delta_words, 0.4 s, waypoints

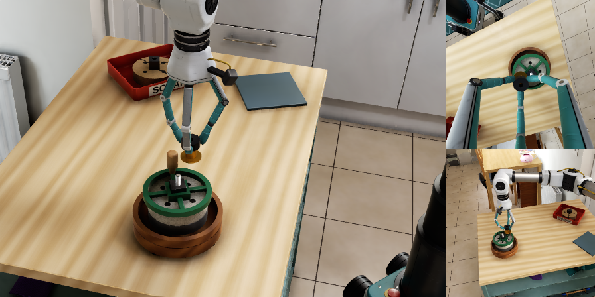R -27 735 987, 1 100 0, -92 1 -40, 29, tips 0 -20 198, 18 11 199, -18 11 199. Base. Camera 932, 3 60 80, 100 -4 0

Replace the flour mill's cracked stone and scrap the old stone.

R left 22 down 11 near 27 ccw 11 tipleft 1 close 15t500518494i476486490m525485490 B500500500
